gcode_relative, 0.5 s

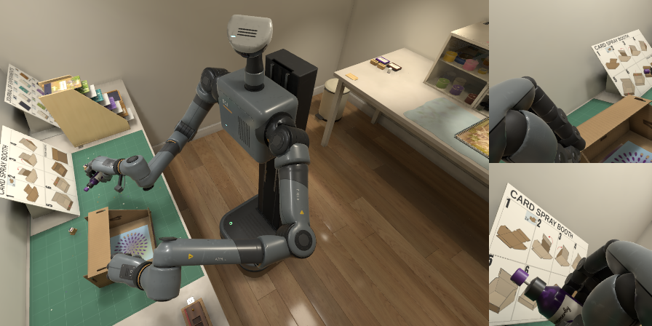R 642 -246 982, 42 -43 -80, 48 -65 59, 27, tips 15 24 123, 25 67 124, 6 67 125, -14 67 121. L 640 185 1038, -2 -55 -83, -79 52 -33, 0, tips 13 -40 122, 24 -48 124, 6 -51 125, -13 -52 120. Base. Camera 518 627 1786, -36 -55 -75, -82 57 -2

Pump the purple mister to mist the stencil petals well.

T1 G91 G1 X9.2 Y-47.3 Z-17.1 A9.6 B10.5 C-12.6 S11.9
T2 G91 G1 X-7.7 Y46.7 Z16.5 A14.6 B-12.5 C-5.8 S0.0
T2 M100 (index) 0.0 -1.0 0.0
